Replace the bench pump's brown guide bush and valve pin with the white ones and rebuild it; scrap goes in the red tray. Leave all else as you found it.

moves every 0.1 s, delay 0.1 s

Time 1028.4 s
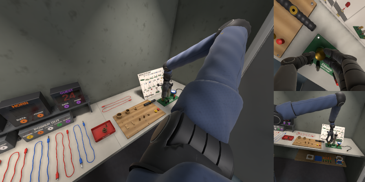C533 R574658463500600500530500595023t500477676i515522677m485523677e612503381 E443533

R501497498500490500500t500499500i500501500m500501500
R501497498500480500500t500498500i500502500m500503500
R501496499500466499500t500497500i500503500m500504500
R501496499500455499500t500497500
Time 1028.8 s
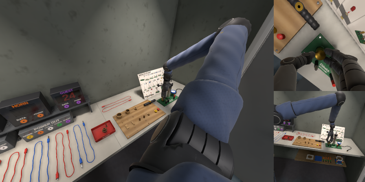C533 R574658463500600501507499600028t500475676i515525678m485525678e609501382 E443533

R500496499500450500500i500501499m500501500e482488508
R501497499500449500500t500498500e480488509
R502498499500450499500i500501500m500501500
R501499499500450499500t500498500
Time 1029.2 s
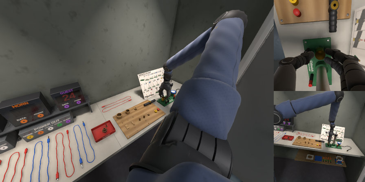C533 R575657463501600500437500577032t500472676i515527677m485527678e602494384 E443533

R500499500500449500500i500502501
R500500500500449500500e476493511
R500500500500455500500
R500500499500464500500m500501500
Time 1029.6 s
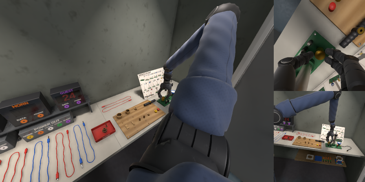C533 R575658464501600500401501512035t500470676i515528678m485528678e592488387 E443533

R500499499500477500500
hold
R500498499501499500500
hold
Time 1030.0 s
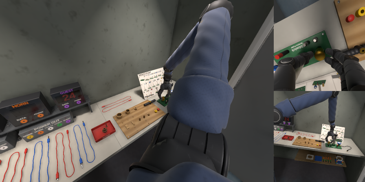C533 R575658464500600500401500484036t500470676i515528678m485529678e589487387 E443533

R500498499500500500500i500499500
Rt500508500i500491500m500491500
Rt500511500i500488500m500489500
Rt500511500m500489500
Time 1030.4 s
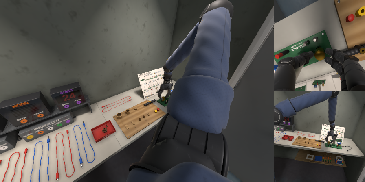C533 R575658464501600500401501484029t500473676i515525678m485525678e589487387 E443533

Rt500504498i500497498m500498499
Rt500513494i500490495m500493496
Rt500522489i500483492m500486493
R500498498500511500500
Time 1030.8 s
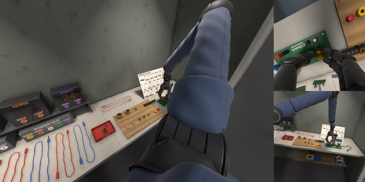C533 R575658464501600500401501484024t500476676i515522678m485522677e589487387 E443533

R500497498501529500500t500523490i500481493m500484494
R500497497501540501500e519515498
R500497497500544501500t500522491
R500497497500544500500
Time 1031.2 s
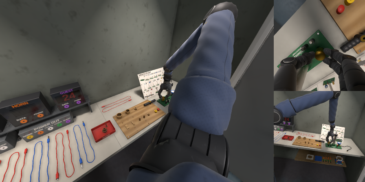C533 R575658463500600501404500529022t500477676i515522677m485521677e597491385 E443533

R500497497500543500500
R500497497500531500500
R500497498500514500500
hold
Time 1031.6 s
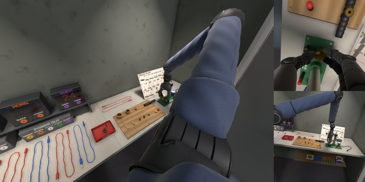C533 R575659463500600500432500573022t500477676i515521677m485522677e603495384 E443533

hold
R500497498500514500500
R500496498500525500500e506511501
R501496498500519500500e503509502
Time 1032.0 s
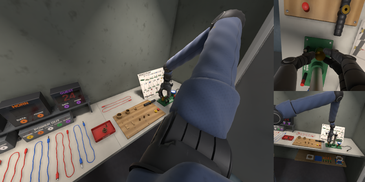C533 R575659463500600500443500582022t500477676i515521677m485522677e604497383 E443533

hold
hold
Rt500516494i500488496m500486496
Rt500506498i500496499m500495499
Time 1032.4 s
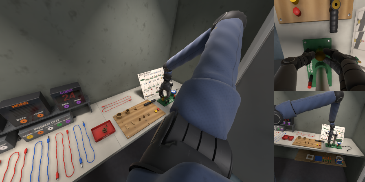C533 R575658463500600500451500587022t500477676i515521677m485523678e605496383 E443533

Rt500499500i500501500m500501500
Rt500498500i500502500m500502500
Rt500497500i500503500m500502500
Rt500496499i500503499m500503499
Rt500494500i500507499m500505499
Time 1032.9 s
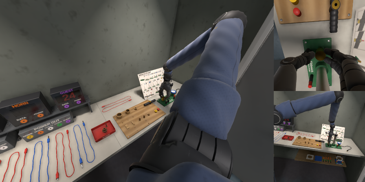C533 R575658463501600500452500588028t500474676i515524678m485526678e605496383 E443533

Ri500507500m500504500
Rt500496501i500506500
Ri500502501
hold
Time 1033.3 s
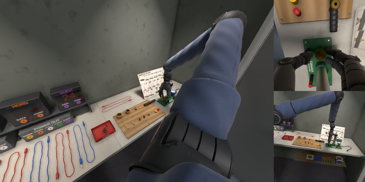C533 R575658463501600500452500588039t500469676i515531678m485530678e605496383 E443533

hold
hold
hold
R500496499t500499501
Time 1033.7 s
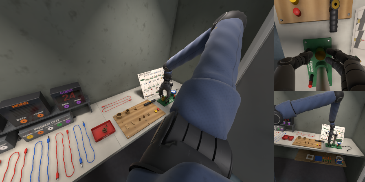C533 R575658463501600500452500588040t500469676i515531678m485530678e605496383 E443533

R500486498
R499476496
R490475483500499501500
R480482468500498501500
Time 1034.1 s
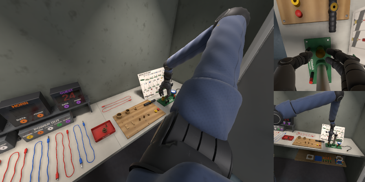C533 R574651462501600500452500588041t500468677i515531678m485530678e605491379 E443533

R475494459500497500500
R473505456500496500500e501496497
R472512456499495500500e500500501
R473513456499495500500e500504503
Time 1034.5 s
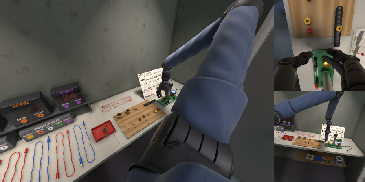C533 R563651444500600501448500585041t500468677i515531678m485530678e606487376 E443533

R473514456500496501500e501506503
R475513458500496501500
R480510466499497500500
R486506477499497500500
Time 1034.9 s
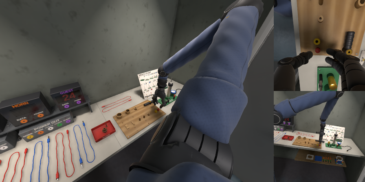C533 R552657426500600501442500582041t500468677i515531678m485530678e607488377 E443533

R493503488
hold
hold
hold
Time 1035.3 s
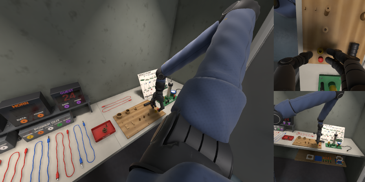C533 R549659422500600500441500580041t500468677i515531678m485530678e607489377 E443533

R500506499t500502499i500499500
R500515499t500505499i500497500m500498500
R501518500t500502500i500498500
R501515500t500503499i500498499
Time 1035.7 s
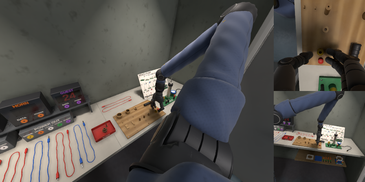C533 R549663422500600500441500580037t500470676i515530678m485530678e606493380 E443533

R500507499t500499500i500499500
hold
R500498498
hold
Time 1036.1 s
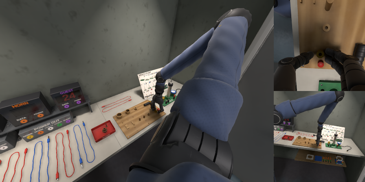C533 R549667422500600500441500580036t500470676i515528678m485529678e606495381 E443533

Rt500504500i500496500m500496500
Ri500495500
Rt500504500i500495500m500496500
Rt500504500i500495500m500496500
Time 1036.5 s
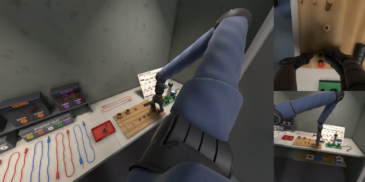C533 R549667422500600500441500580029t500473676i515525678m485526678e606495381 E443533

Rt500504500i500495500m500496500
Rt500504500i500495500m500496500
Rt500504500i500495500m500496500
Rt500504500i500495500m500496500
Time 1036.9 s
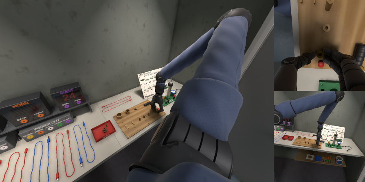C533 R549667422500600500441500580020t500478676i515519678m485521678e606495381 E443533

Rt500504500i500495500m500496500
Rt500499500i500500499m500496500
Ri500500499m500496500
Rm500496500
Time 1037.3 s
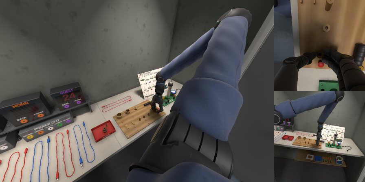C533 R549667422500600500441500580016t500479677i515518679m485517678e606495381 E443533

Rm500495500
Rt500502500i500499500m500500499
Rt500505498i500497499m500499499
hold
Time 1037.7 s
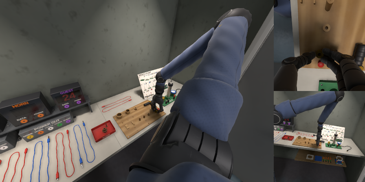C533 R549667422500600500441500580016t500478677i515518678m485515678e606495381 E443533

R500498499
R500491499i500497499m500497499
R500484499t500504499i500496499m500496499
R500477498
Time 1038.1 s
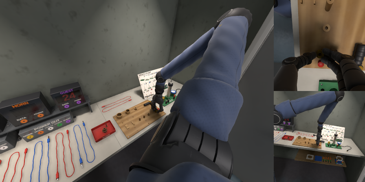C533 R549665422500600500441500580014t500480676i515518678m485515678e607493379 E443533

R500475498
R500478498
R501484499
R501491499
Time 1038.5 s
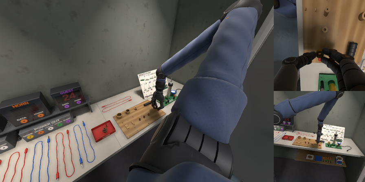C533 R549655422500600500441500580014t500479676i515517678m485515678e607486375 E443533

hold
hold
R504489505
R510479512
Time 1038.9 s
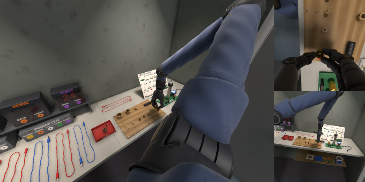C533 R550654422500600500441500580014t500479676i515517678m485515678e607485374 E443533

R515469517
R519463521e499481486
R521460525e497480486
R521460526e497483488
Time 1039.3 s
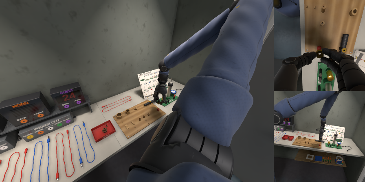C533 R557640431500600500441500580014t500479676i515517678m485515678e607476367 E443533

R521461527e496486490
R522461527e495487492
R523461527e494489494
R523462528e493490497
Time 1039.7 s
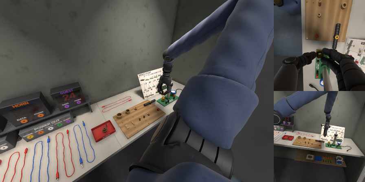C533 R566623444500600500441500580014t500479676i515517678m485515678e605468361 E443533

R524464528e491493500
R524465529e489494503
R525467530t500505499i500496499e488497507
R526468532t500504499e487499511
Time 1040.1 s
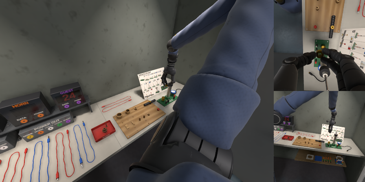C533 R576608457500600500441500580014t500479676i515517678m485515678e600464361 E443533

R526473533e487503515
R526479532e487507519
R522488526t500505498i500495498e490510519
R516495518t500506498m500496498e493511516
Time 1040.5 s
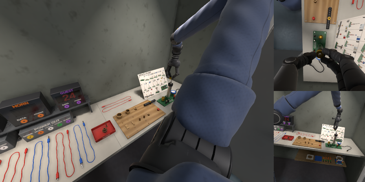C533 R588598472500600499441500581014t500479676i515517678m485515678e595465366 E443533

R508498508t500507498i500494498m500495498
R503498501t500504499i500496499m500497499
hold
hold
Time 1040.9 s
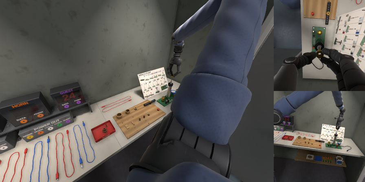C533 R591598476500600500441500581014t500479676i515517678m485514677e594466367 E443533

R501503499
R501508499
R501509498
R500507498
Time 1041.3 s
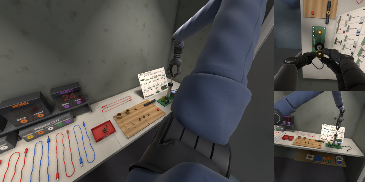C533 R591600476500600500441500581014t500479677i515517678m485514678e595467368 E443533

hold
R500499498
hold
hold
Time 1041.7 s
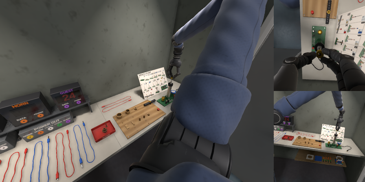C533 R591602476500600500441500581014t500479677i515517678m485514678e596468368 E443533

R501507499
R500515499
R500518499
R500515499
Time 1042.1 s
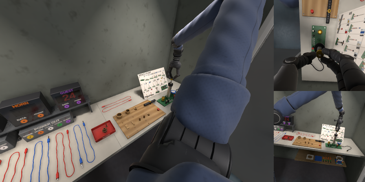C533 R591608476500600500441500580014t500479677i515517678m485514678e597471370 E443533

R500510498
R500506498
R500502498
hold
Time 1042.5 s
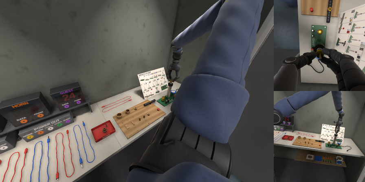C533 R591612476500600500441500580014t500479677i515517678m485515678e598473371 E443533

hold
R501501498
R501504498
R500505499
R500505499
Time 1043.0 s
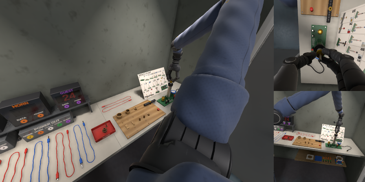C533 R591613476500600500441500580014t500479677i515517678m485515678e599474372 E443533

hold
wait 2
R500499499t500501500i500499500m500499500
Rt500499500i500501500m500501500
R500497498t500498500i500502500m500502500
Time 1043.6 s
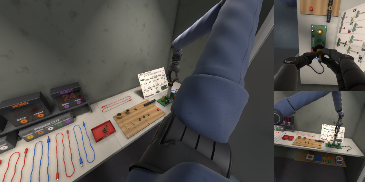C533 R591614476500600500441500580015t500479677i515517678m485515678e599475372 E443533

R500488498t500496500i500504500m500504500e495498501
R499477497t500495500i500505500m500505500e493492498
R491468494t500488500i500513500m500515500e493488495
R480470489i500513500m500515500e493488494
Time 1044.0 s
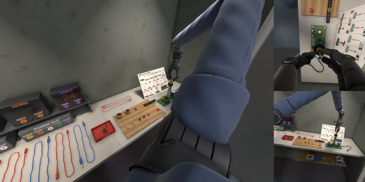C533 R589606475500600500441500581027t500473677i515523678m485521678e597469369 E443533

R468488485e495494498
R459508482500501500500e499504504
R458521482m500503500e501510509
R460526482e502514512
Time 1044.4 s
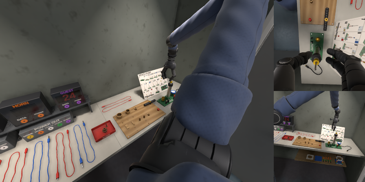C533 R573607469501600501442500581045t500465677i515533678m485533678e596467368 E443533

R462530483e502518515
R465533483500501501500e502521518
R466534485
R468536485
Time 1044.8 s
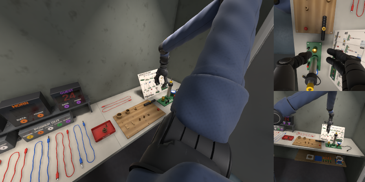C533 R557622462500600500442500582046t500465677i515533678m485534678e596474374 E443533

R469538485
R470538486
R471538487500501501500e496530524
R473536488
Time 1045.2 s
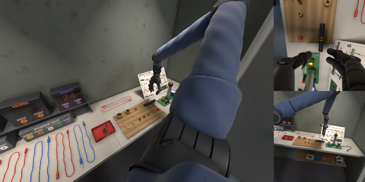C533 R544640456500600500443500582046t500465677i515533678m485534678e595486383 E443533

R479528490
R486519493501500500500
R494508495
R498501497
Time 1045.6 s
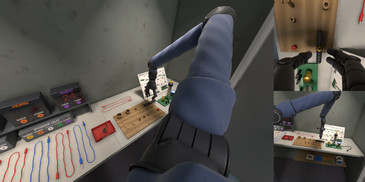C533 R537650453501600500443500582046t500465677i515533678m485534678e595493388 E443533

hold
hold
R500509499
R500520499
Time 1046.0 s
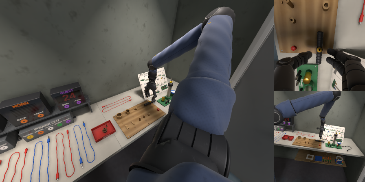C533 R537652453500600501443500582046t500465677i515533678m485534678e595494389 E443533

R501527500
R501529500500499500500e497526514
R500525499e498523512
R500519498e500520509
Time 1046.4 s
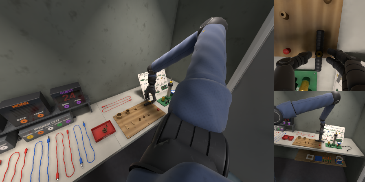C533 R537665453500600500442501582046t500465677i515533678m485534678e594503393 E443533

R500508499e501513505
Re500508503
R500498499
hold
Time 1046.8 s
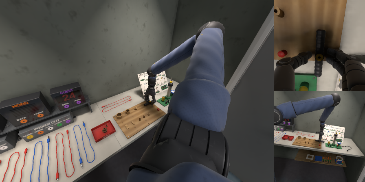C533 R537667453500600500442500582046t500465677i515533678m485534678e594505394 E443533

Rt500504500i500496500m500496500
Rt500505500i500495500
Rt500505500i500495500m500496500
Rt500505500i500495500m500496500
Rt500505500i500495500m500496500
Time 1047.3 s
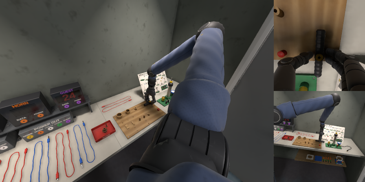C533 R537667453500600500442500582037t500470677i515529678m485530678e594505394 E443533

Rt500505500i500495500m500496500
Rt500505500i500495500m500496500
Rt500505500i500495500m500496500
Rt500501500i500499500m500496500
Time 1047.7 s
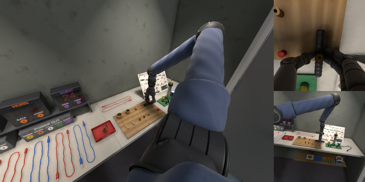C533 R537667453500600500442500582027t500476677i515524678m485525678e594505394 E443533

Rt500499500m500496501
Rt500504499i500496499m500499500
Rt500510496i500492497m500496498
Rt500516494i500488496m500492496
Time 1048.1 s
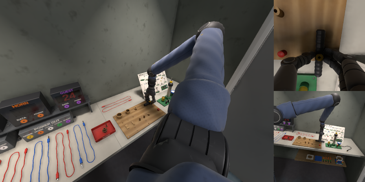C533 R537667453500600500442500582025t500476677i515523678m485523678e594505394 E443533

Rt500516494i500488496m500490496
R500497499
R500490499i500488496
R500483498
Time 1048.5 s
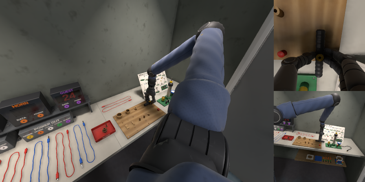C533 R537667453500600500442500582023t500478676i515523678m485523677e594504394 E443533

R500477498
R501475499
R501478499
R500483498
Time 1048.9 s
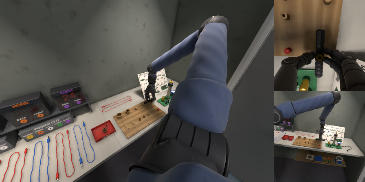C533 R537658453500600500442500582023t500478676i515523678m485523677e595498390 E443533

R500490499e497497500
hold
R500498499
hold
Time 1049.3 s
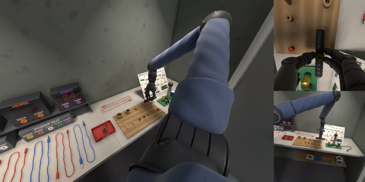C533 R537655453500600500442500582023t500478676i515523678m485523677e594496390 E443533

R502496499
R506488503
R511478508
R517468512
